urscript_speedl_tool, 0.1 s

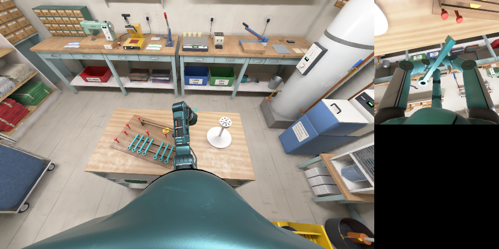R 9 668 528, -4 77 63, -74 -45 50, 21, tips 0 -14 151, 18 10 152, -18 11 152. Base. Head 3 55. Camera 1697, 0 82 58, 100 0 0

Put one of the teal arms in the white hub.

speedl(in_tool([-0.118, -0.085, -0.026, 0.46, 0.83, -1.37]), a=5)
rq_move(244)
set_thumb([0.000, 0.000, 0.000])
set_index([0.000, 0.000, 0.000])
set_middle([0.000, 0.000, 0.000])
set_base([0.000, 0.000, 0.00])
set_head([0.00, 0.00])
